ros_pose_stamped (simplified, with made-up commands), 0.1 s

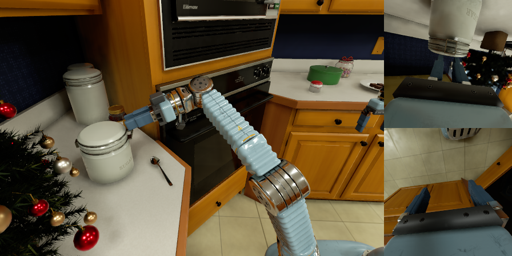R 425 -202 926, 0 0 -100, 0 100 0, 94. L 213 714 1068, -30 91 -29, -95 -32 0, 24. Camera -270 540 1335, 86 0 -51, 0 -100 0
right_pose: {position: {x: 0.4245, y: -0.2023, z: 0.9259}, orientation: {x: 0.000, y: -1.000, z: 0.000, w: 0.001}}
right_gripper: {position: 0.0940}
left_pose: {position: {x: 0.2131, y: 0.7144, z: 1.0675}, orientation: {x: -0.651, y: 0.467, z: 0.485, w: 0.350}}
left_gripper: {position: 0.0242}

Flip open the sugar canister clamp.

right_pose: {position: {x: 0.4245, y: -0.2023, z: 0.9260}, orientation: {x: 0.000, y: -1.000, z: 0.000, w: 0.001}}
left_pose: {position: {x: 0.2133, y: 0.7140, z: 1.0649}, orientation: {x: -0.652, y: 0.468, z: 0.484, w: 0.349}}
left_gripper: {position: 0.0175}
